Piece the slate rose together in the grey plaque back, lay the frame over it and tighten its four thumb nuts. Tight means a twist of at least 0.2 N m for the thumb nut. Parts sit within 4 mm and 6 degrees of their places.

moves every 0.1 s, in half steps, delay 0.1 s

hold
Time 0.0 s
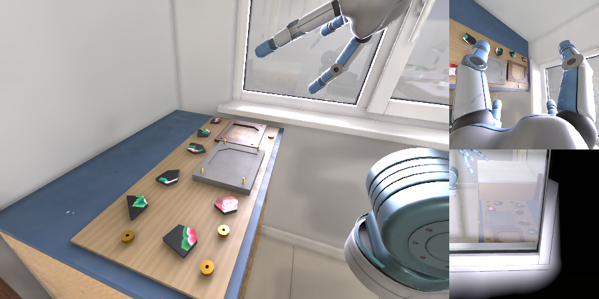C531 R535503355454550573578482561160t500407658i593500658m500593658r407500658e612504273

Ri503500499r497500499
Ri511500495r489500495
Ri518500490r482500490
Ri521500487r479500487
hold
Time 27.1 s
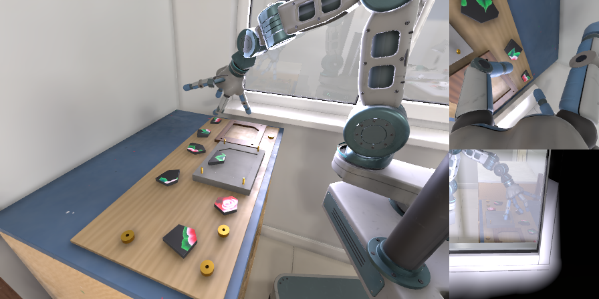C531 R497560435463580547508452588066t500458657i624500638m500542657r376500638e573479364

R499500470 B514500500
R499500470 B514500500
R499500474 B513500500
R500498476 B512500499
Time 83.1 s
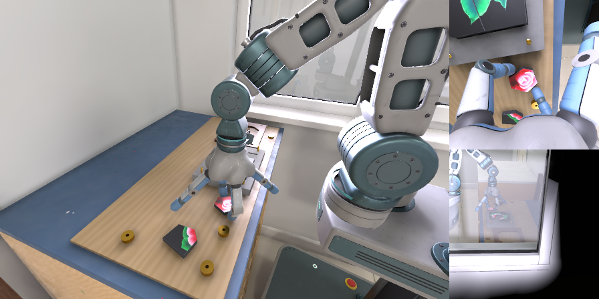C531 R506591341500600500525500403050t500466658i624500638m500535658r376500638e557478327

R500502500t500501500m500499500
Rt500505499i498500502m500493498r502500502
Rt500505499i496500504r503500503
Ri494500505r505500504
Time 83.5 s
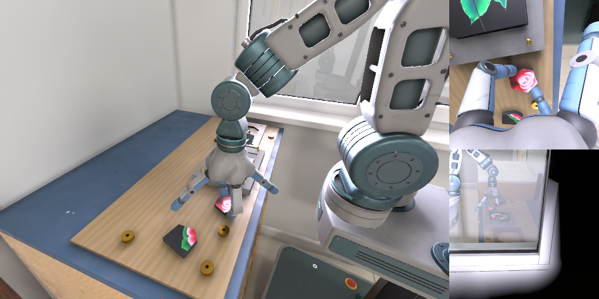C531 R506592341500600500525500403046t500467657i622500640m500533657r378500640e557478327

Ri495500504m500495499r507500505
Ri496500504r507500505
R502498499i494500505
R502490499
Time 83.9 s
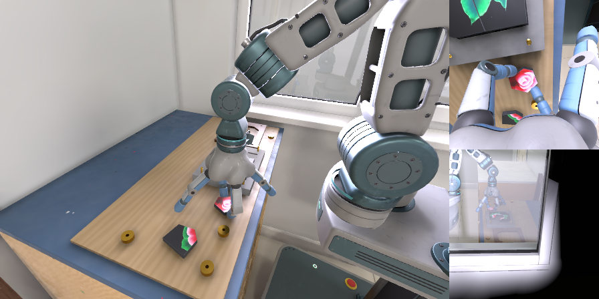C531 R506592341500600500525500403046t500468657i616500645m500533657r385500645e558478327

R501476502i499500501r503500502
R500458504499506503500
R500446511500514500500
R503450527500536500500r502500502
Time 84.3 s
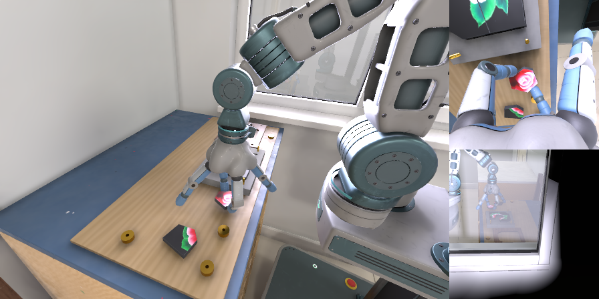C531 R506584342500600500521500402046t500468657i615500646m500533657r388500647e563478325

R504464542500560500500
R505478559499582498500i501500499r502500502
R506486567499594498500
R508492571500600500500
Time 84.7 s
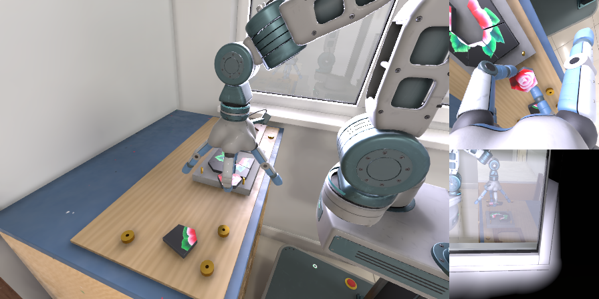C531 R507578353500600500466500406046t500468657i615500646m500533657r390500649e564477327

R508494571500602500500
R508498571500600500500
R507504574500600500500
R509506573500600500500
